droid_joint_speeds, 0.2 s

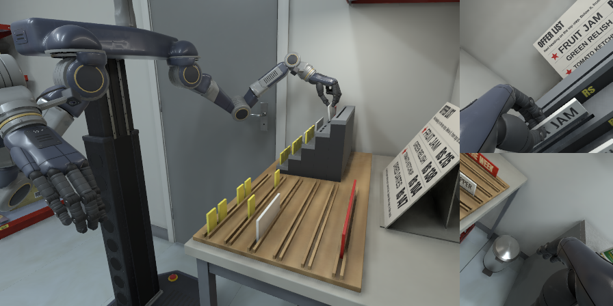R joints 105 45 -52 121 65 -101 -10, 320 -422 176, 0 0 -100, 100 0 0, 96, tips 15 -12 123, 21 106 124, 4 106 125, -13 107 122, -28 104 102. L joints 63 62 -33 75 52 -76 -21, 573 514 242, 26 7 -96, -96 3 -26, 2, tips 15 -39 124, 24 -55 125, 7 -55 125, -10 -43 56, -22 -41 51. Torso joints 616. Base. Camera 729 -638 378, -46 84 -29, 88 47 -3

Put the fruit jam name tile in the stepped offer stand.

[0.00, 0.00, 0.00, 0.00, 0.00, 0.00, 0.00, 0.00, 0.000, 0.000, 0.000, 0.000, 0.000, 0.000, 0.000, 0.000, 0.000, 0.000, 0.000, 0.000, 0.000, 0.000, 0.000, 0.02, -0.05, -0.01, 0.04, 0.01, 0.04, -0.10, 1.00, 0.000, 0.000, 0.000, 0.000, 0.000, 0.000, 0.000, 0.000, 0.000, 0.000, 0.000, 0.000, 0.000, 0.000, 0.000, 0.000, 0.000, 0.000, 0.00]
